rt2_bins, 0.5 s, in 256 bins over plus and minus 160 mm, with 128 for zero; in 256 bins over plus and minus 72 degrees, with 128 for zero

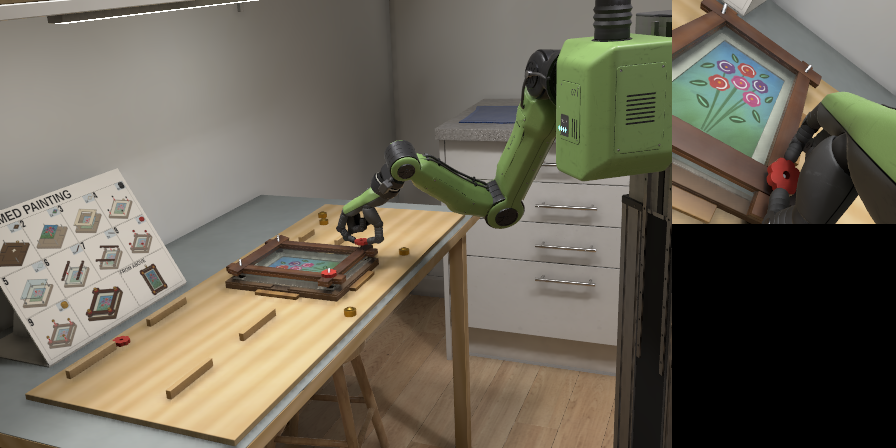R 464 -319 66, 0 0 -100, 75 -66 0, 17, tips 17 22 107, 18 65 108, 6 44 65, -10 42 57. Base. Camera 817 1322 648, -17 -94 -30, -98 20 -7

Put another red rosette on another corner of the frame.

0 128 129 118 127 128 131 250 128 128 128 128 128 128 128 128 128 128 128 128 128 128 128
